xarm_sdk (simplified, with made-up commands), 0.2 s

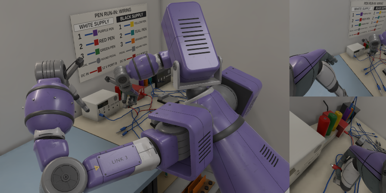R 620 -194 836, 3 20 -98, 12 -97 -19, 0, tips 18 39 105, 18 59 107, 6 45 64, -10 43 57. L 451 232 1077, -8 -49 -87, -99 17 0, 96, tips 15 12 123, 21 -106 124, 4 -106 125, -13 -107 122. Base. Camera -259 741 1456, 58 -71 -40, -79 -62 -5
right.set_servo_cartesian([620.1, -193.9, 836.4, -169.0, -3.2, 6.1])
right.set_gripper_position(0)
right.move_thumb(18.3, 39.0, 105.1)
right.move_index(18.3, 58.7, 107.3)
right.move_middle(6.3, 45.2, 63.5)
right.move_ring(-9.8, 42.9, 56.6)
left.set_servo_cartesian([451.2, 231.9, 1076.5, -180.0, -29.8, -99.9])
left.set_gripper_position(850)
left.move_thumb(15.1, 12.0, 123.1)
left.move_index(21.1, -105.7, 124.2)
left.move_middle(4.0, -106.2, 125.3)
left.move_ring(-12.5, -106.9, 121.5)
base.move(0.0, 0.0, 0.0)

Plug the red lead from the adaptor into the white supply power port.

right.set_servo_cartesian([642.7, -195.4, 827.5, -167.9, -3.2, -2.4])
right.move_thumb(20.3, 57.1, 93.0)
right.move_index(22.6, 40.0, 95.1)
right.move_middle(6.2, 45.2, 63.4)
right.move_ring(-9.8, 42.9, 56.5)
left.set_servo_cartesian([451.4, 231.8, 1076.8, -180.0, -29.8, -99.9])
base.move(0.1, 0.0, 0.0)
